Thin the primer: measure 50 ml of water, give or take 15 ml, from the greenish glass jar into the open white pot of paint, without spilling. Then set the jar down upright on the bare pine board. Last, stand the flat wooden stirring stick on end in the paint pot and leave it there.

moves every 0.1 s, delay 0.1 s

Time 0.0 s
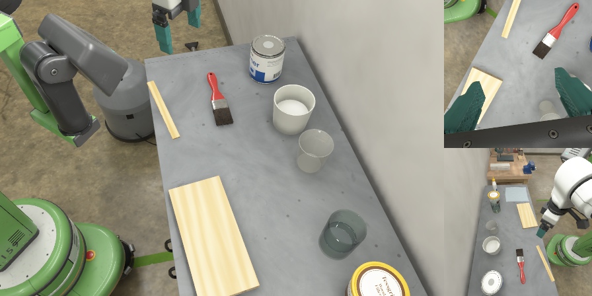C556 R477631414500600500553500585094e398587395

hold
R500501500
R502504501501502500500
R505511502503504501500
R508518502505507501500
R511526503507510501500
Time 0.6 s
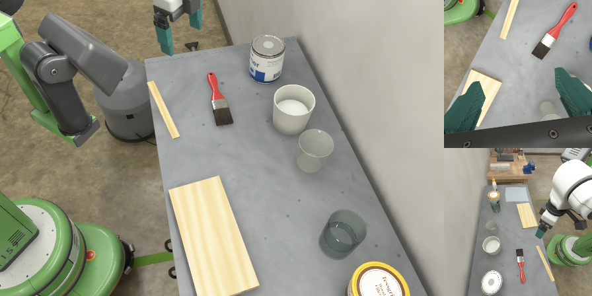C556 R478634414500600502555499583094e399588395

R514532503508513501500e509519505
R518538503510517501500e512525506
R522542501512520501500e515526505
R527545499513523501500e517528504
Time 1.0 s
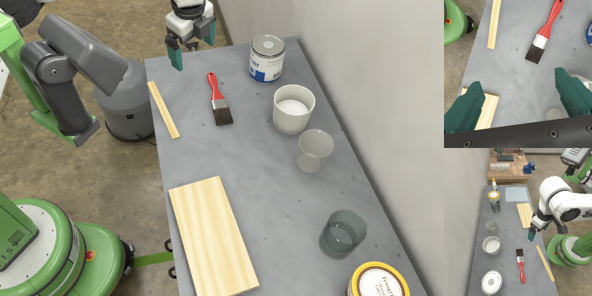C556 R484647416499599514571491570094e403596397

R532547495514526501500e519531503
R535547491515528500500e519534502
R539547485517531500500e521536500
R544545477517533499500e523536498
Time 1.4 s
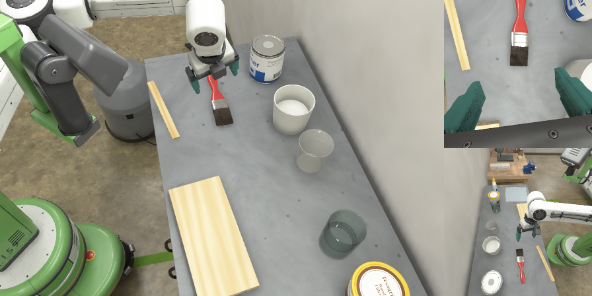C556 R497667414507594533591481536094e411609399

R548542469518535497500
R548538461518536496500e521540493
R549532452518536495500e520543491
R548528444518536494500e521541488
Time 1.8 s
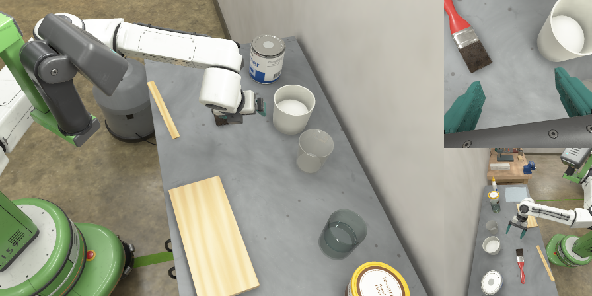C556 R517686402530583547595476481094e421624397

R545522438518535493500e520538486
R540516433517534492500e517537485
R535511429516532491500e515535484
R529506428515529490500e514533483
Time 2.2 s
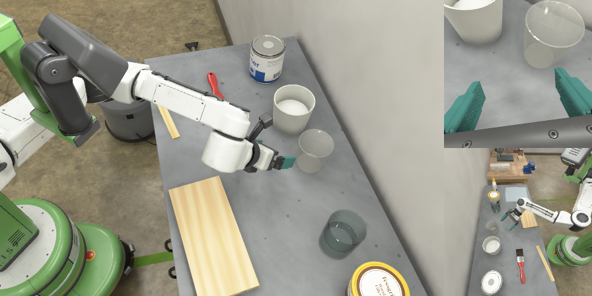C556 R535695379558569544574479436094e429641391

R523502429514526490500e512530483
R517498434513524490500e509526484
R511496440511520490500e507523486
R507495448509517491500e506519488
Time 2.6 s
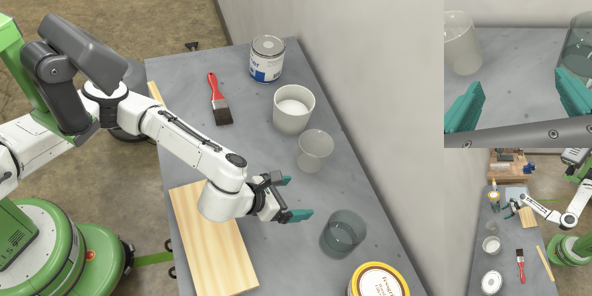C556 R546697349581551528539489408094e435654384

R504494458507513492500e504515490
R502494468505510494500e503511492
R501497478503507496500e501508494
R501498489502503498500
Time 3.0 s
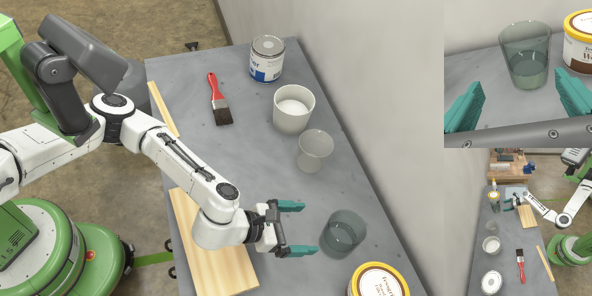C556 R549695327592536512514498401094e437660379

R500499497501501499500
hold
hold
hold
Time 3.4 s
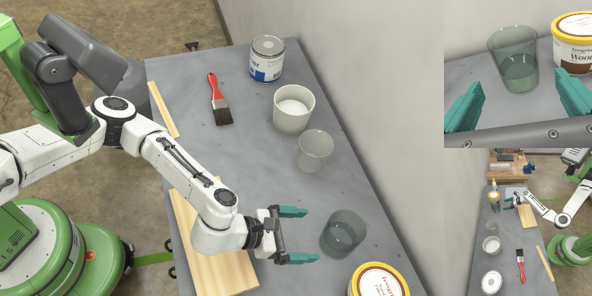C556 R550695324593534510511500401094e437661378

R506503501
R513507502
R521509502
R525509503
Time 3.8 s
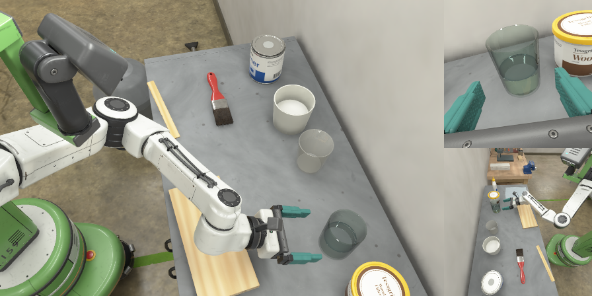C556 R552696324593534510511500401094e439661377

R528508503
R528507503
R528507503
R526506503
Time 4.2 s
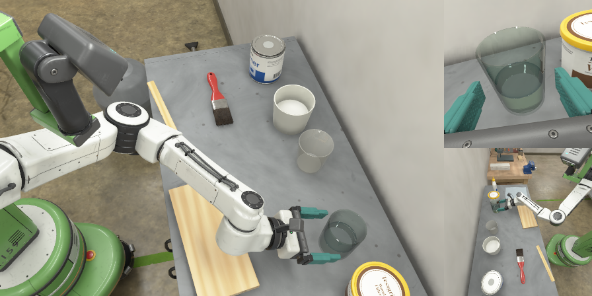C556 R564700326593534510511500401094e447660373

R521505503
R516503502
R509501501
hold
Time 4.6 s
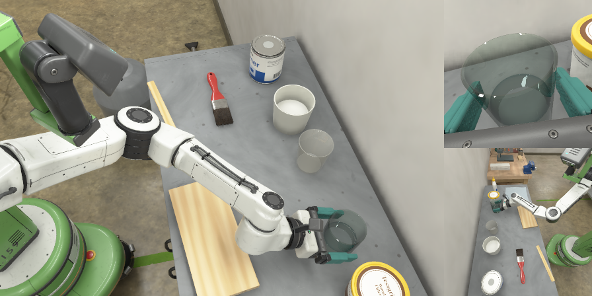C556 R574703327593534510511500401094e453659368

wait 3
R499500500500500500460
R500500500500500500460
R500500500500500500460
R500499500500500499460
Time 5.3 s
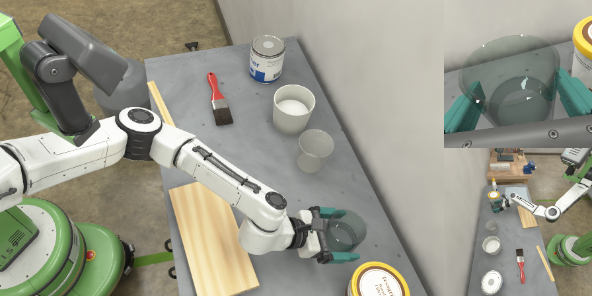C556 R574703327593534510511500401091e453659368

R500499500500500499490
R499499500500500500490
R499499500500500500490
hold
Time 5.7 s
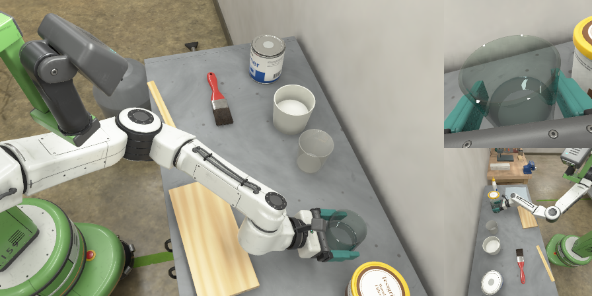C556 R574703327594534510511500401085e453659368

R500499500
hold
hold
hold
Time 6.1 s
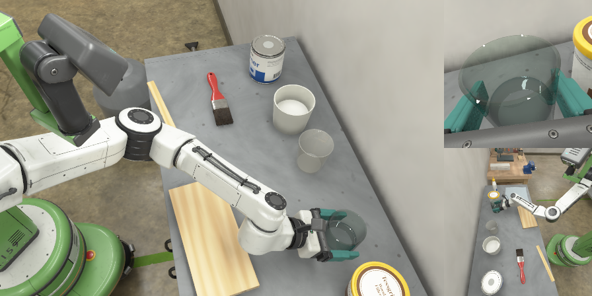C556 R574703327594534510511500401085e453659368

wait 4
R500498500
hold
hold
R499491502
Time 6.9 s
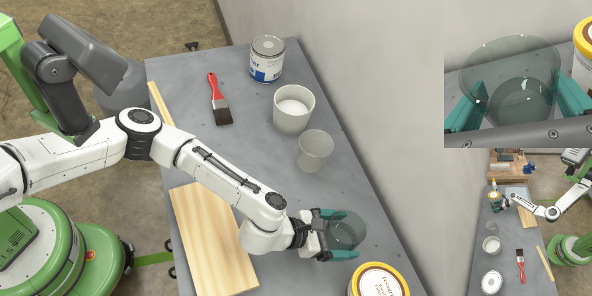C556 R574703327594534510511500401085e453659368

R499483505
R498472511499500500500
R497465517498499500500
R496462530496497499500
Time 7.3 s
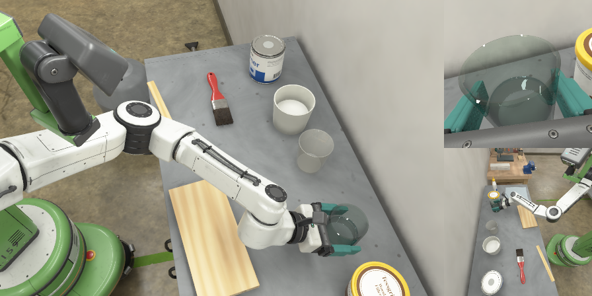C556 R574696329593534510511500401085e453655371

R494465540493495498500
R493470547491494497500
R493475549490493497500e477495518
R494478551489492497500
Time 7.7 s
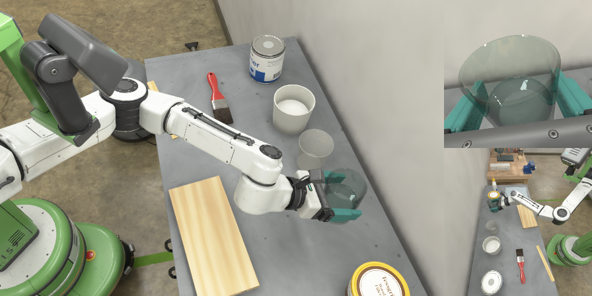C556 R572682345593533513517490402085e446647380

R493479552488492497500
R493481552487493496500
R493484552486494496500
R493488551485494495500
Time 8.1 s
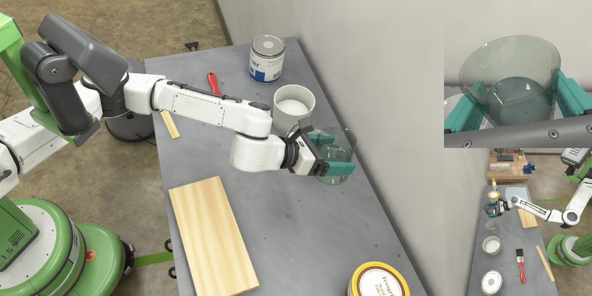C556 R569673367593532518527472408085e436644387

R493491550484494494500
R494496546483495493500
R494499543483496493500
R494501540484497494500
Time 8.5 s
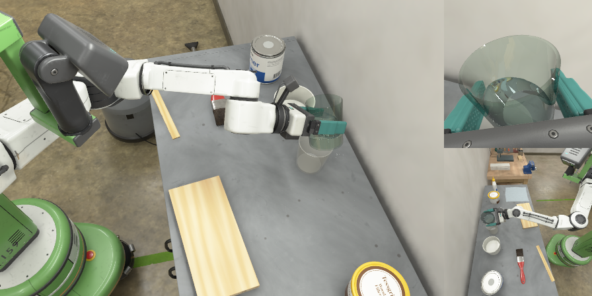C556 R566670388594528518531448420085e429643391

R495500536485497494500
R496499529488498495500
R497500519492498497500
R498499510496499498500
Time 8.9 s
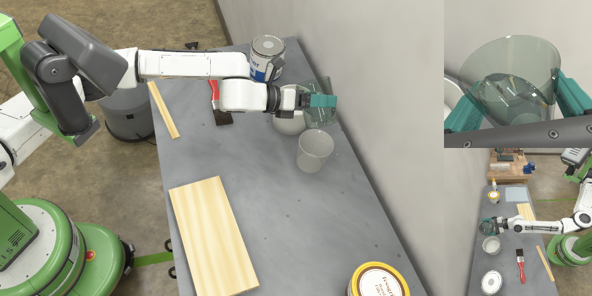C556 R564671404596524516528430435085e427638393

hold
hold
hold
hold
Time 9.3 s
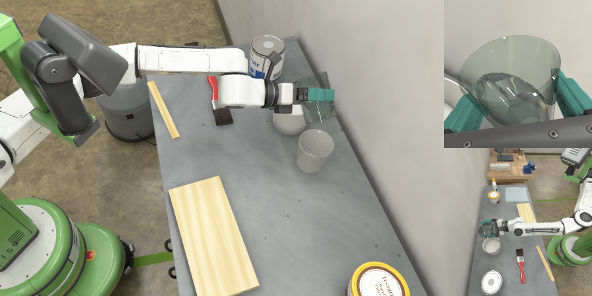C556 R564671406596522516528427437085e427636393

hold
hold
hold
hold
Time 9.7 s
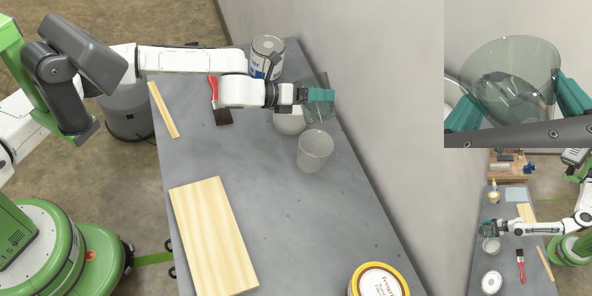C556 R564671406596523516528427437085e427637393

hold
hold
hold
hold
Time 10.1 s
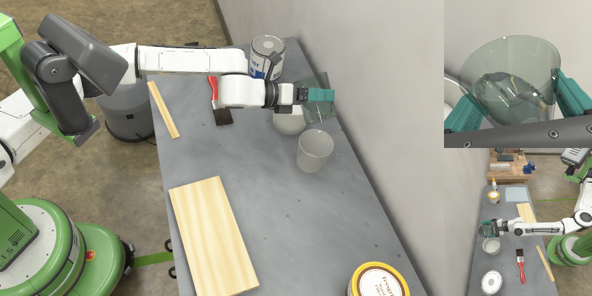C556 R564671406596523516528427437085e427637393

R500499499496500499500
R500500499492500497500
R499501500488500495500
R499502500485500494500
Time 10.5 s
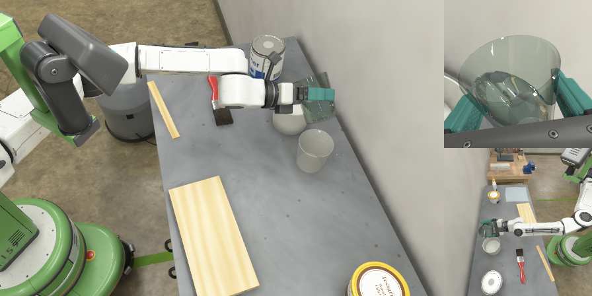C556 R564671406596522515526423442085e427636393

R499502500484500493500
R499503500485500493500
R499502501488500494500
R499501501491500496500
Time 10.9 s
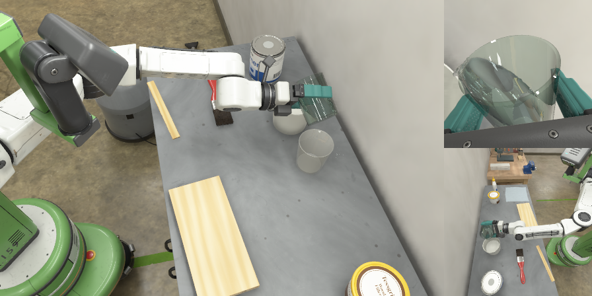C556 R563672406598515511518410460085e427637393

R499500500495500498500
hold
hold
hold
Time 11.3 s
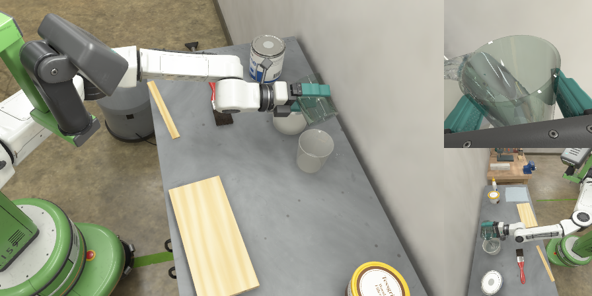C556 R563673406599512510515406468085e428638393

hold
hold
R500498499505500502500
R500496499510500504500
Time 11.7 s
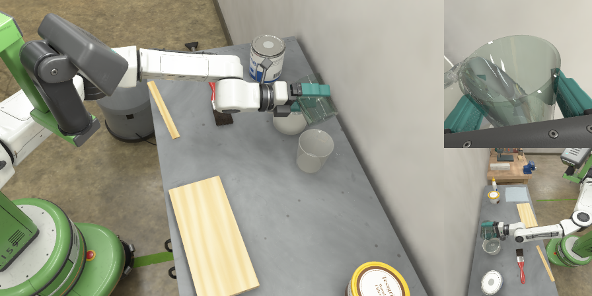C556 R563673406599512510515406468085e428638393

R500495498512500505500
R500495499513500506500
R500496499515500507500
R500495500514500506500
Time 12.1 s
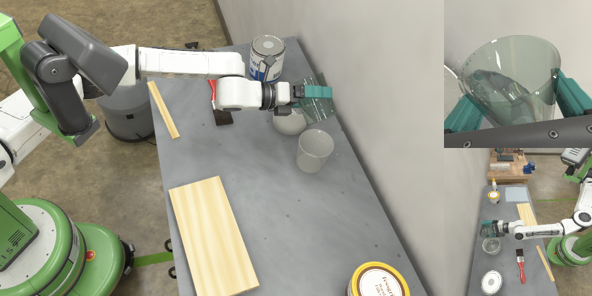C556 R563672406598518512522415453085e427637393

R500497500511500505500e500502500
R500498500508500503500
R500499500504500502500
hold
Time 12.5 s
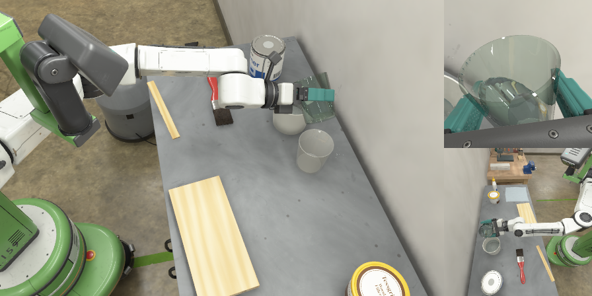C556 R564671406596523516528426439085e427637393

R500498500500500500500
hold
hold
hold
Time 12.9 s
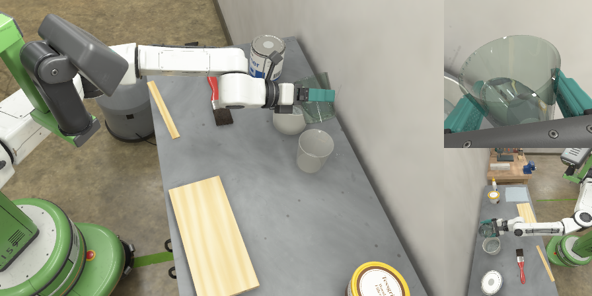C556 R564671406596524516529427438085e427637393

hold
hold
R493499492503501500500
R486498484507503502500
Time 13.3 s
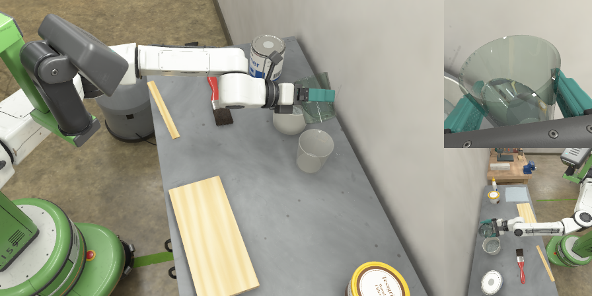C556 R564671406596524516529427438085e427637393

R477497474511505503500
R471496466513507504500
R467497461515508504500
R465498459516509505500
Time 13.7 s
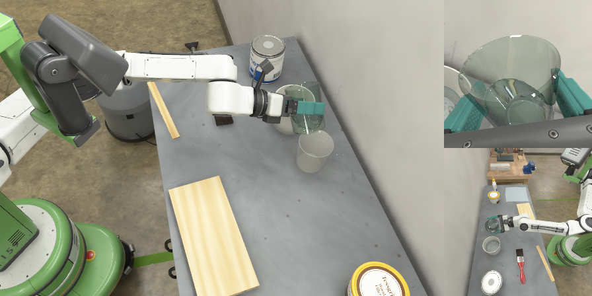C556 R555670396596526514527439426085e416642395

R464500458516510504500
R463502458515510503500
R463506457514511503500e473501502
R463508456513511502500
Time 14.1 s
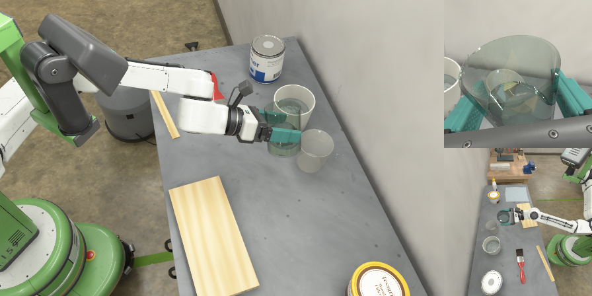C556 R539670378595529507519459411085e404643397

R464512456512512501500
R464514457510513501500
R464515457510513500500
R464515457510513500500
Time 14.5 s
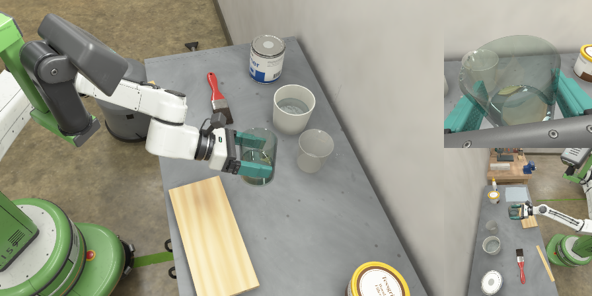C556 R524675360595530496504477403085e393644397

R464516457509513500500e481503498
R464516458509513500500e483502498
R465517459509513500500e486503497
R469519464508512500500e488505496
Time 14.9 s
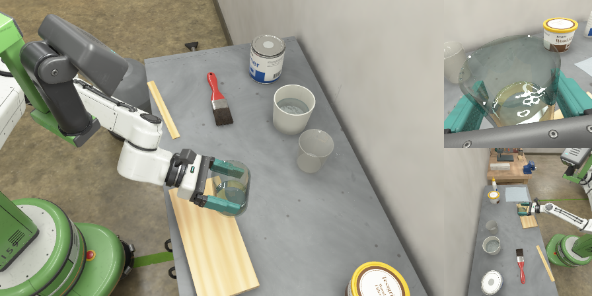C556 R510681344594531485488489401085e385645396

R478525474506508500500
R486528484504505500500
R494526492
R498521498
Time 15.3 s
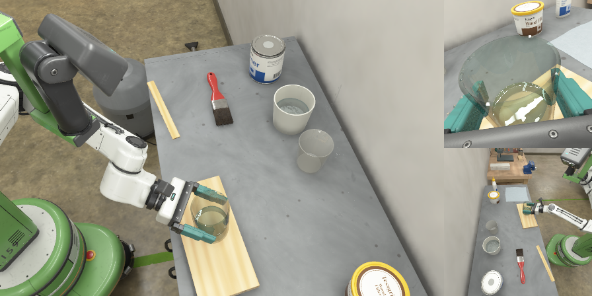C556 R499692330591533475473501404085e380650393

R499511500
R499503501
hold
hold
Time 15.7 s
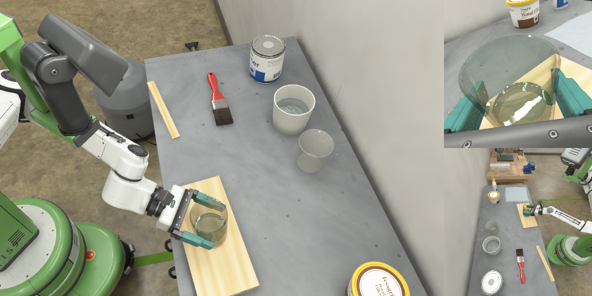C556 R498697329591533474472501404085e379654392

R500499500
R500501500
R500503500
R500504500
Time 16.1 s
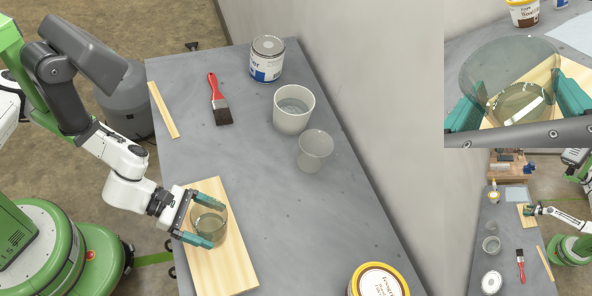C556 R498698329591533474472501404085e380654392

R500499500
hold
hold
hold
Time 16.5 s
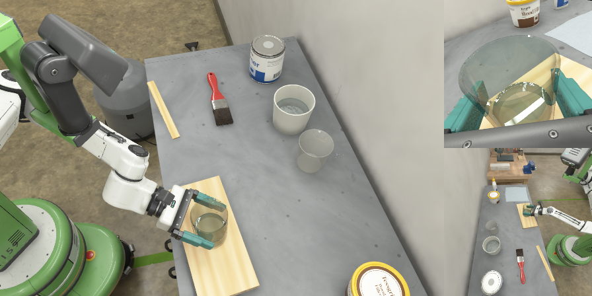C556 R498698330591533474472501404085e380654392

hold
hold
R500500500500500500510
hold
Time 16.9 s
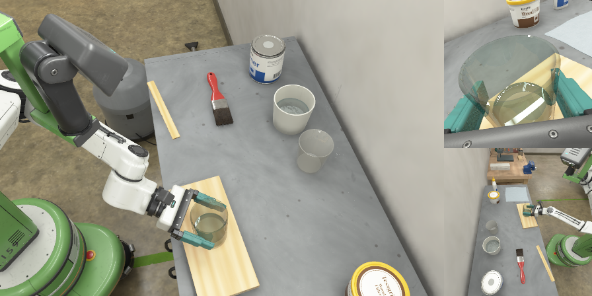C556 R498698330591533474472501404085e380654392

hold
hold
hold
hold
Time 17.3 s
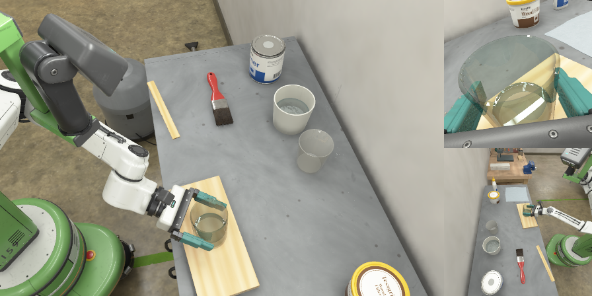C556 R498698330591533474472501404094e380654392

hold
hold
R497492500501500504500
R494482501502500508500
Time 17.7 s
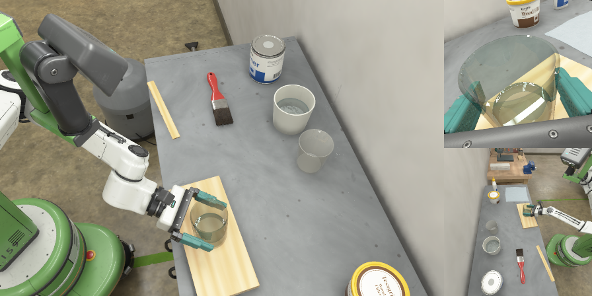C556 R498698330591533474472501404094e380654392

R490472503504500512500
R488465505504500515460
R487465508503497516460e523420513
R487471512501494516460
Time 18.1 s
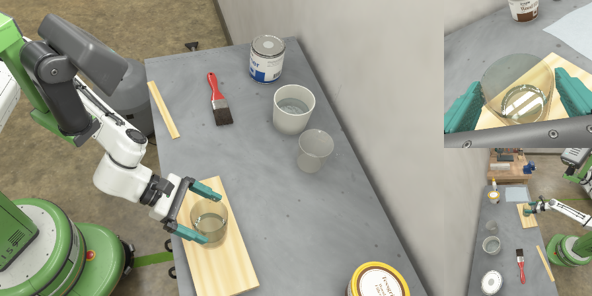C556 R495689331585546476473501404094e388630399

R488483517497489513500
R491495522495486509500
R493502524494484507461
R494505524493484506500e486507499
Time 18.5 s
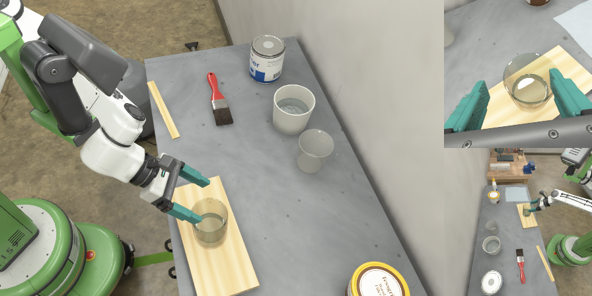C556 R489679338576564486487493401076e391609400

R494505524493484505500
R493505523493483505500
R493505524494483506500
R493506524494484506500
